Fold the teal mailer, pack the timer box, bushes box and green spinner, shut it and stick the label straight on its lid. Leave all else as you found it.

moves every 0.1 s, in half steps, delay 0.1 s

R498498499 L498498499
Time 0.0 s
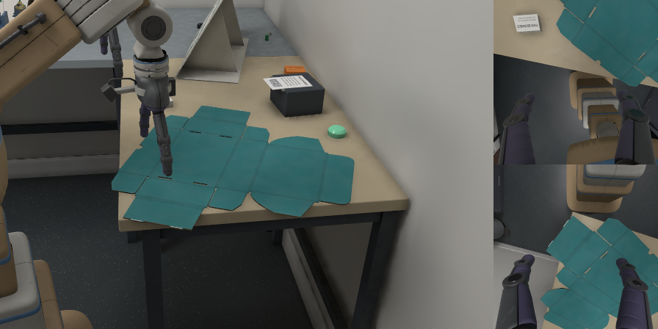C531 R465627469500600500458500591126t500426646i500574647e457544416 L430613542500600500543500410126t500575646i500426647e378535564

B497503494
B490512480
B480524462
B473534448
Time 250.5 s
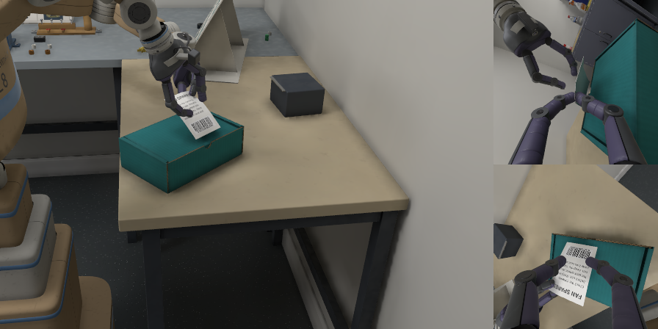C531 R480622509542589519448541425030t500477646i500523647e431542447 L476628531520510403457590500000t500505645i500494646e409604623

L498510501497498503500
L498508501501500502500
R496506499 L495504503518506500500
R496518499500498500500 L493502504537512499500
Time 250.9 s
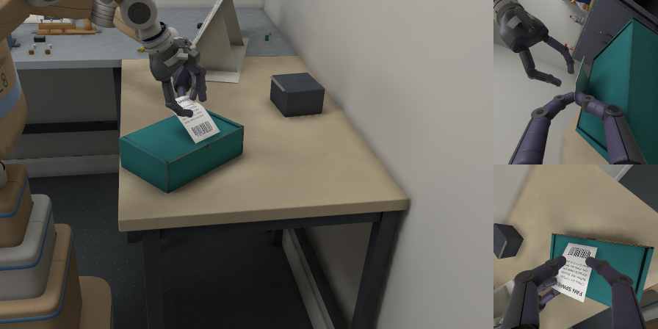C531 R480622509542589519448541425030t500477646i500523647e431542447 L476630531520509402455589499000t500505645i500494646e408606623

R496530499 L495502505540514497500
R496536499 L497506503530512497500
R498542500 L495510503523512497500
R498544500 L496510501523510497500
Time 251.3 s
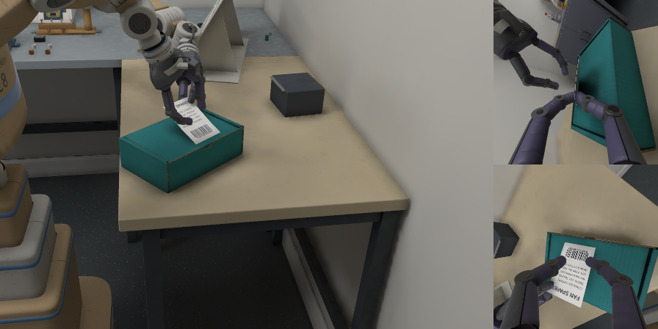C531 R479628509542589519448541425030t500477646i500523647e433545448 L475632533512531406457587523000t500505645i500494646e412594621

R497536497 L499504498515506497500
R497526497 L501498494
R499518498
R498516500
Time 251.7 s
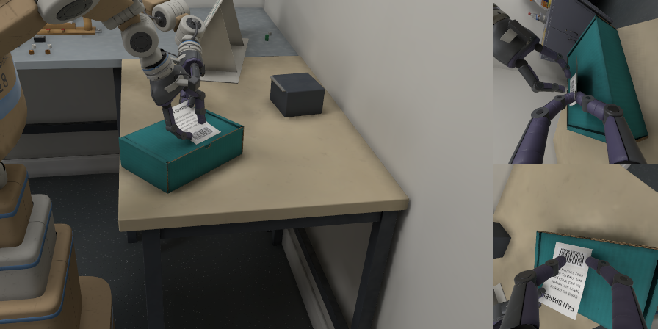C531 R479636509542589519448541425030t500477646i500523647e436549449 L475634533508541409460585534000t500505645i500494646e414589618

R496510499
hold
Ri500505502
Ri500506502
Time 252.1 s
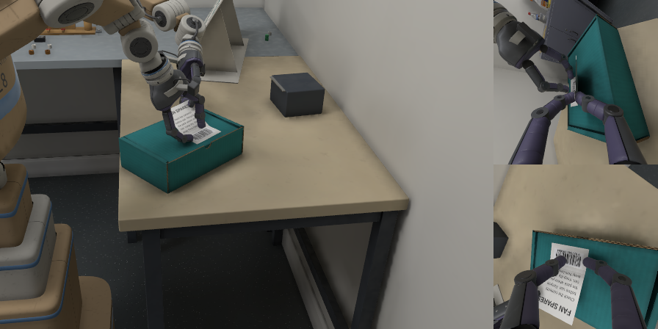C531 R479638509542589519448541425025t500477646i500519645e437551449 L475634533508541409460585534000t500505645i500495646e414589618

R498500501i500507503
R498490501i500508503
R499482504i500509503
R506482510i500508502
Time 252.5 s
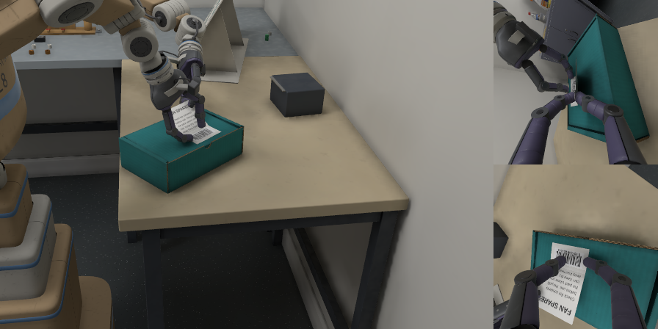C531 R479638509542589519448541425026t500477646i500519645e436550449 L475634533508541409460585534000t500505645i500495646e414589618

R512492517i500502500
R509508513i500497499
R503518505
R498514500
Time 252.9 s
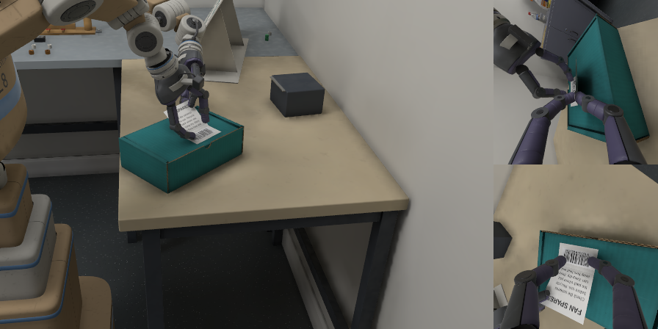C531 R481637512541589519448540425032t500477646i500525647e436551451 L475634533508541409460585534000t500505645i500495646e414589618

R498506500i500501501
R500492502
R506480510i500504502
R529480534i500504502e495504538
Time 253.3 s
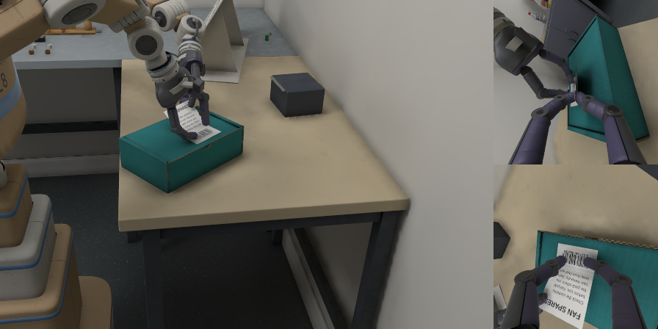C531 R482638512541589519448540425027t500477646i500521646e437551452 L475634533508541409460585534000t500505645i500495646e414589618

R547490554i500501500e498522561
R536508546e503532554
R516520520e506526526
R501516502
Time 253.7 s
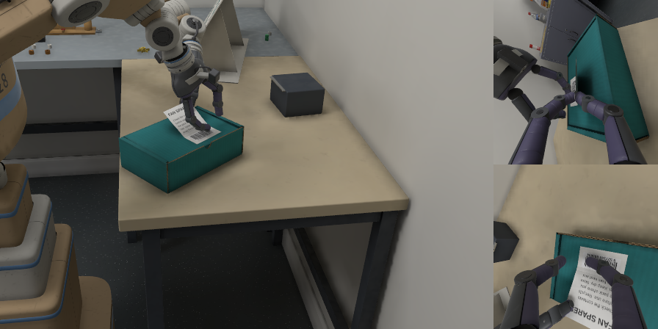C531 R489636521541589519448540425030t500477646i500523647e436554461 L475634533508540409460585534000t500505645i500495646e414589618

R499506498
R497492497i500504502
R494480492i500505503
R482480479i500505502
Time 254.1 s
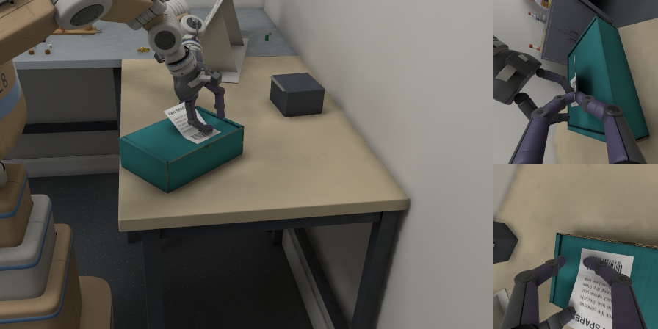C531 R489638522541589519448540425026t500477646i500519645e436555462 L475634533508541409460585534000t500505645i500495646e414589618

R473490469i500501500
R477510474
R489522487i500499499
R497518495
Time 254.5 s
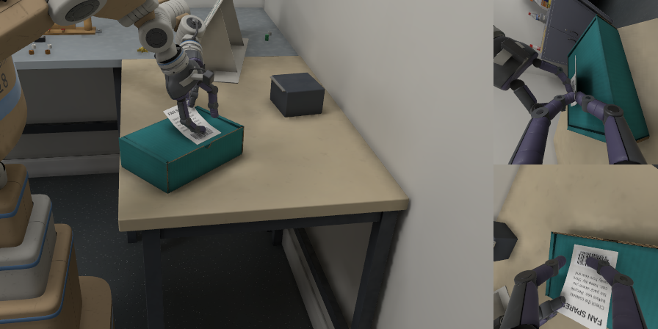C531 R486636517542589520448541425030t500477646i500524647e436552457 L475634532508540409460585534000t500505645i500495646e414589618

Ri500502501
hold
Ri500505503
Ri500506503
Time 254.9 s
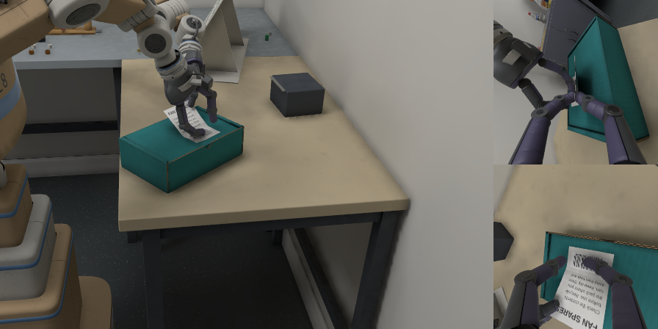C531 R485638517542589519448541425026t500477646i500519644e437553456 L475634533508541409460585534000t500505645i500495646e414589618

Ri500507504
Ri500508504 Lt500487494i500523487
Ri500509504 Lt500496498i500508496
Ri500510504 Lt500501500i500499500
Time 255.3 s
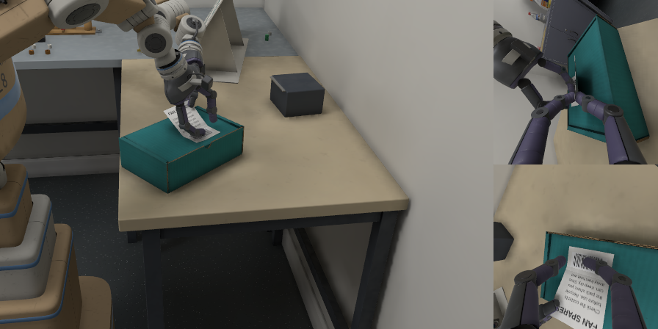C531 R485638517542589519448541425026t500477646i500519645e437553456 L475634533508541409460585534000t500505645i500495646e414589618

Ri500511504 Lt500503500i500497500
L499498498t500505500i500495500
Ri500512504 Lt500510500i500491500
Ri500513504 Lt500511501
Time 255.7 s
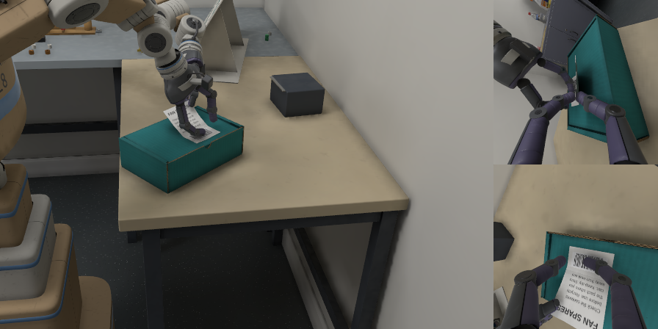C531 R485638517542589519448541425026t500477646i500520645e437553457 L475634533508541409460585534000t500509645i500492646e414589618

Lt500509501
Ri500514504 Lt500506501
L496496499
Ri500515504 L494496501
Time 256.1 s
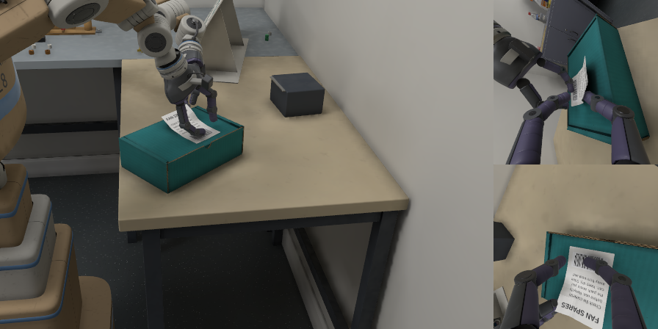C531 R485638517542589519448541425027t500477646i500520646e437553457 L475634532508540409460585534019t500520646i500484646e414589618

Ri500516504 L495496503t500500501
L496496501t500499500
Ri500517504 Lt500498500
L498496500t500497499
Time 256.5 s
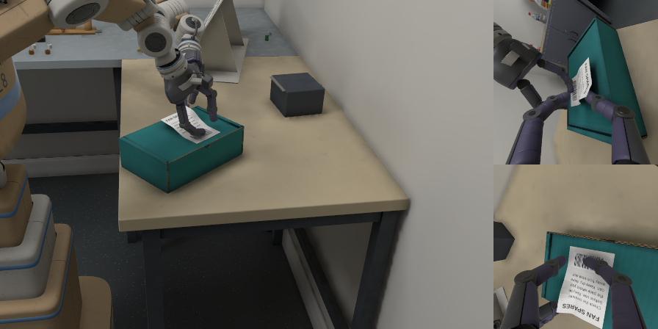C531 R485638517542589519448541425027t500477646i500520646e437553457 L475634533508540409460585534021t500521647i500484646e414589619

Ri500518504 L498496501t500497499
Lt500497499
Ri500519504 Lt500497500
L496496501t500497500
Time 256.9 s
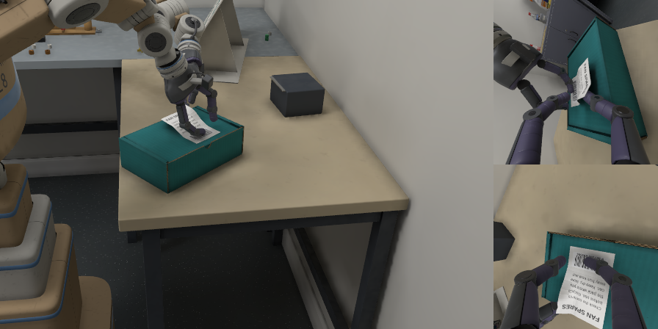C531 R485638517542589520448541425027t500477646i500521646e437553457 L475634533508540409460585534019t500519646i500484646e414589619

Ri500520504
hold
Ri500520504
Ri500521505 Lt500499499
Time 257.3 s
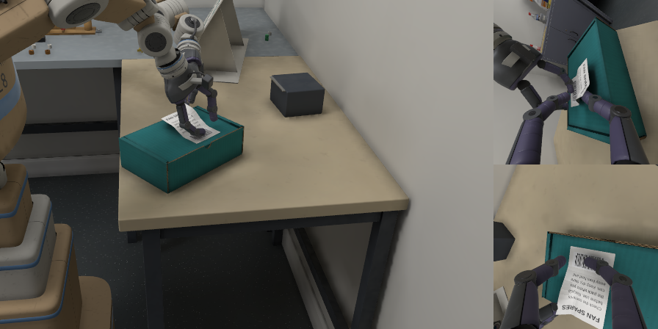C531 R485638517542589520448541425028t500477646i500521646e437553457 L474634533508540409460585534016t500517646i500484646e413589619

L496496501
Ri500521504
Ri500522504 Lt500499499
hold
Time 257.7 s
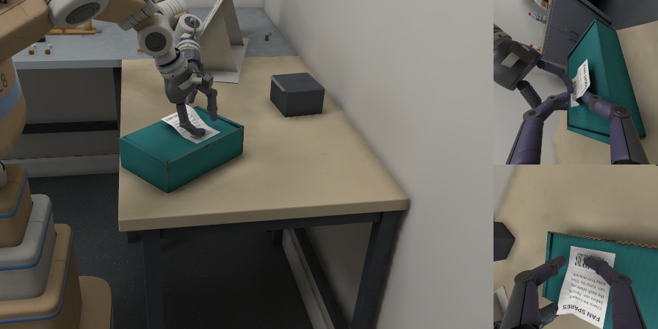C531 R485637517542589520448541425028t500477646i500521646e437553457 L474634533508540409460585534016t500517646i500484646e413589619

L498496501
Ri500523504
hold
Lt500501501
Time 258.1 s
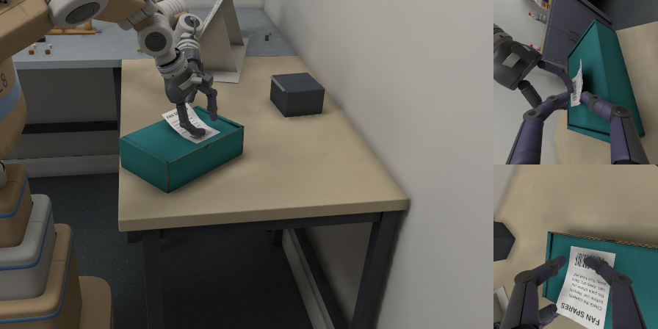C531 R485637517542589520448541425028t500477646i500522647e437553457 L474633534508540409460585534015t500516645i500484646e413589619

Ri500524503
hold
hold
hold
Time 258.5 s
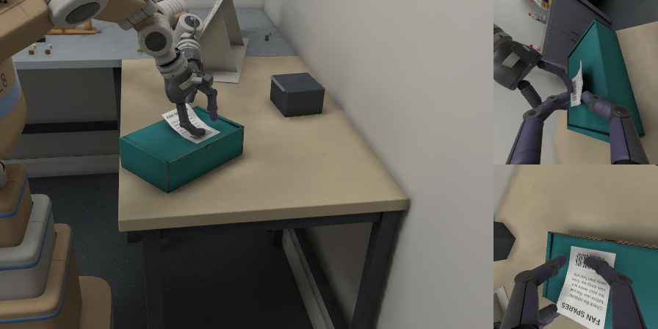C531 R486637517542589520448541425029t500477646i500522647e437553457 L474633534508540409460585534016t500517646i500484646e413589619

Ri500524503
L497496495
hold
hold
